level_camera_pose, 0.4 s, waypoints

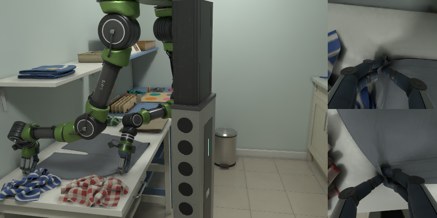R -207 633 1194, -17 98 5, 19 -2 98, 0, tips 0 -5 141, 12 8 144, -12 9 144. L -643 635 1210, -15 99 1, 20 2 98, 0, tips 0 6 141, 12 -8 145, -12 -8 144. Base. Camera 1451, -1 28 96, 100 3 0
R448658549483598505519498598000t500500500i500500500m500500500 L339659553485599501520502598000t500500500i500500500m500500500 B500500500

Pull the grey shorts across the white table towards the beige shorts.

R448656549481598504519500598000t500516491i500485493m500487495 L340654554476597504519501598000t500484492i500516493m500513494
